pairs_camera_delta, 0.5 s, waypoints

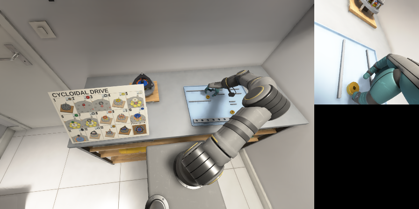R 344 -70 814, 0 56 83, -84 -45 30, 20, tips 13 17 104, 13 61 105, 5 36 62. Base. Head -6 57. Camera 690, 0 -55 -83

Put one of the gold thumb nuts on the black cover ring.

position x=+1 y=+17 z=+26 rotation rx=+0.5 ry=+1.1 rz=+1.7 grip=+1 thumb thumb_x=+0 thumb_y=+0 thumb_z=+0 index index_x=+1 index_y=+1 index_z=+0 middle middle_x=+0 middle_y=+0 middle_z=+0 | base forward=+0 left=+0 turn_left=+0.0
